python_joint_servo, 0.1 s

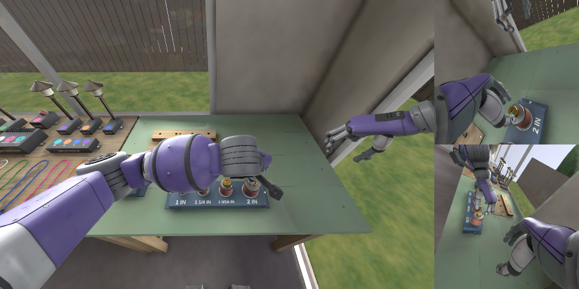R joints 84 93 -63 111 116 -60 -44, 399 -348 218, 0 0 -100, 57 82 0, 50, tips 14 15 124, 23 79 125, 7 79 125, -10 40 66. L joints 78 13 -77 118 32 -86 52, 379 -120 120, 0 0 -100, -76 65 1, 30, tips 15 -24 125, 24 -70 125, 6 -70 125, -10 -41 66. Torso joints 462. Base. Head 0 48. Camera 151 0 527, 67 0 -74, 0 -100 0
right.servo_j([1.475, 1.627, -1.093, 1.941, 2.024, -1.050, -0.761])
right.gripper.move(0.050)
right.move_thumb(0.014, 0.015, 0.124)
right.move_index(0.023, 0.079, 0.125)
right.move_middle(0.007, 0.079, 0.125)
right.move_ring(-0.010, 0.040, 0.066)
left.servo_j([1.362, 0.235, -1.343, 2.065, 0.553, -1.503, 0.912])
left.gripper.move(0.030)
left.move_thumb(0.015, -0.024, 0.125)
left.move_index(0.024, -0.070, 0.125)
left.move_middle(0.006, -0.070, 0.125)
left.move_ring(-0.010, -0.041, 0.066)
torso.move(0.462)
base.move(0.000, 0.000, 0.000)
head.move(-0.001, 0.837)

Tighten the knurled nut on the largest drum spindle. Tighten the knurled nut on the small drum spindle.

right.gripper.move(0.049)
right.move_thumb(0.015, 0.014, 0.124)
right.move_index(0.023, 0.080, 0.125)
left.servo_j([1.339, 0.243, -1.363, 2.053, 0.517, -1.475, 0.908])
left.move_thumb(0.015, -0.025, 0.125)
left.move_index(0.024, -0.069, 0.125)
